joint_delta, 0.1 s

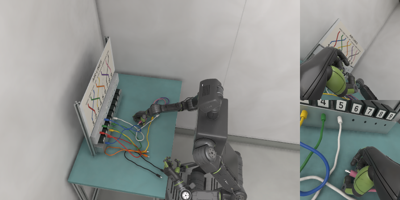R joints 14 25 -26 106 5 -72 68, 505 -186 -1, 17 29 -94, 87 -49 0, 17, tips 18 24 107, 17 69 108, 7 44 74, -10 40 65, -22 39 59. L joints -48 14 28 134 143 -62 -31, 208 182 249, 8 -99 9, -87 -11 -49, 17, tips 17 -25 106, 17 -69 108, 6 -44 75, -10 -40 66, -21 -39 59. Torso joints 455. Base. Camera 167 995 1746, 13 -63 -77, -98 -18 -2

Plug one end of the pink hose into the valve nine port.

R492499499493499514503501t498500500i500500500m500500500r500500502l500500500 L501501500501500501501501t500500500i500500500m500500500l500500499 B500500500
